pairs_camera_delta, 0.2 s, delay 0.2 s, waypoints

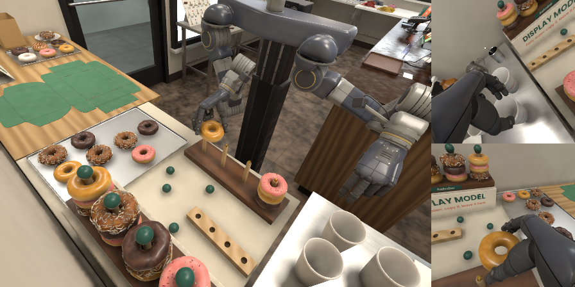R -13 -47 778, 2 97 24, -98 7 -20, 84, tips 15 -3 126, 23 98 126, 6 94 125, -10 42 57, -22 41 52. L 330 110 559, -10 72 68, 65 -48 60, 39, tips 15 -20 125, 24 -74 125, 6 -74 125, -10 -40 66, -21 -39 59. Base. Camera 689, 9 -72 -68

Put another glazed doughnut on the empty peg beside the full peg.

R: position x=+85 y=+46 z=-35 rotation rx=-0.2 ry=+0.1 rz=-0.1 grip=-14 thumb thumb_x=+0 thumb_y=+3 thumb_z=+1 index index_x=+0 index_y=+0 index_z=+0 middle middle_x=+0 middle_y=-4 middle_z=+0 ring ring_x=+0 ring_y=-1 ring_z=+1 little little_x=+1 little_y=-1 little_z=+1 | L: position x=+0 y=+0 z=+0 rotation rx=+0.0 ry=+0.0 rz=-0.4 grip=-1 thumb thumb_x=+0 thumb_y=+0 thumb_z=+0 index index_x=+0 index_y=+0 index_z=+0 middle middle_x=+0 middle_y=+0 middle_z=+0 ring ring_x=+0 ring_y=+0 ring_z=+0 little little_x=+0 little_y=+0 little_z=-1 | base forward=+0 left=-1 turn_left=+0.0
